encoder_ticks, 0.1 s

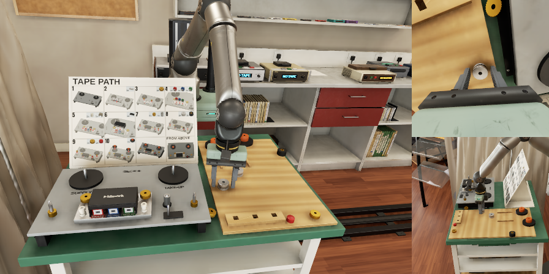R joints -13 47 -8 93 8 40 13, 600 73 26, 0 0 -100, -20 -98 0, 47. Torso joints 577. Base. Camera 1234 -108 509, -88 17 -45, 16 99 5
1901,2584,1961,3105,2142,2508,2198,47,577,0,0,2048

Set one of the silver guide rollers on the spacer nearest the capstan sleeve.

1901,2587,1962,3105,2142,2504,2197,47,577,0,0,2048
